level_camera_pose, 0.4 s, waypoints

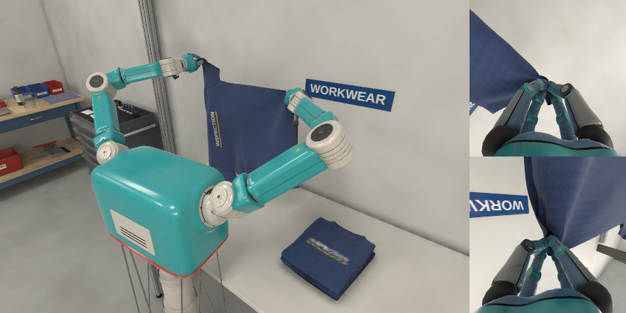R 221 349 1130, 6 16 98, -69 -70 16, 1, tips 0 -5 123, 7 0 128, 0 10 126, -6 0 127. L -181 252 1425, 50 6 87, -87 -2 50, 0, tips 0 4 124, 7 0 125, 0 -9 126, -8 0 127. Base. Camera 1014, -2 48 88, 100 4 0
R555587533506516598431430516001t500500500i500500500m500500500r500500500 L455563606550506587413498550000t500500500i500500500m500500500r500500500 B500500500

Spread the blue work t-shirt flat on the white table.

R554568530510514599429432517000t500524482i458500466m500462466r540500467 L453543604552506585417479552000t500475481i465500470m500538468r539500467
